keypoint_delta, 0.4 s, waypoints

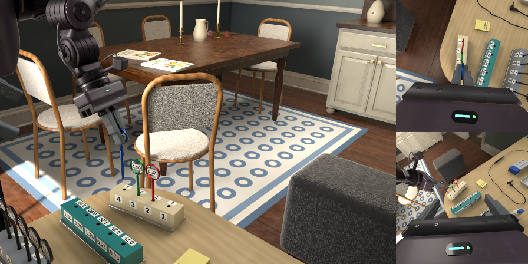R -285 205 524, 71 60 37, 34 17 -93, 110. L -160 341 722, 43 87 -24, -49 0 -87, 5. Camera 520, 1 41 91, 100 -3 0

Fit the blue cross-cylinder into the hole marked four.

R500500500 L501510500503499503498499495
